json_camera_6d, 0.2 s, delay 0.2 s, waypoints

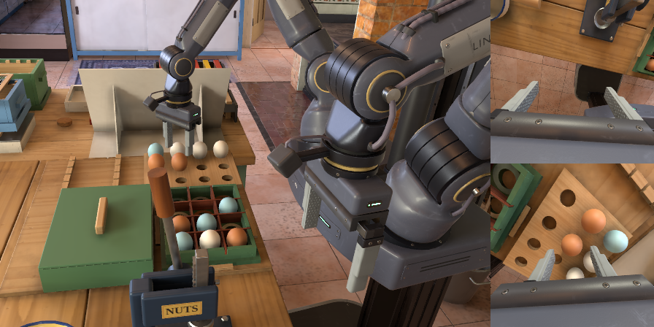R -173 -44 1137, -6 87 50, -83 -32 46, 58. L 109 107 553, -6 86 50, -33 -49 81, 110. Base. Camera 631, 6 -86 -50
{"right": {"position": [-0.173, -0.044, 1.137], "rotation": [-0.555, 0.386, -0.737, -0.830, -0.320, 0.457], "gripper": 0.058}, "left": {"position": [0.109, 0.107, 0.553], "rotation": [-0.942, 0.118, -0.315, -0.331, -0.490, 0.806], "gripper": 0.110}, "base": [0.000, 0.000, 0.000]}

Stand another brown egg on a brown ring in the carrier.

{"right": {"position": [-0.172, -0.045, 1.136], "rotation": [-0.557, 0.386, -0.735, -0.828, -0.326, 0.456], "gripper": 0.058}, "left": {"position": [0.110, 0.107, 0.553], "rotation": [-0.942, 0.117, -0.316, -0.331, -0.490, 0.806], "gripper": 0.110}, "base": [0.000, 0.000, 0.000]}
